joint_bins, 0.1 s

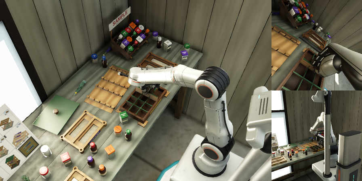R joints 6 12 115 -63 67 90, 544 -180 78, -1 1 -100, 3 -100 -1, 0, tips 21 57 176, 32 77 178, 8 76 178, -14 61 80, -31 60 72. Torso joints 447. Base. Camera 60 653 1288, 35 -52 -78, -83 -55 -1

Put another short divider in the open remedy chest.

121 130 131 114 134 141 0 128 128 128 128 128 128 128 128 128 128 128 128 128 128 128 128 128 128 128
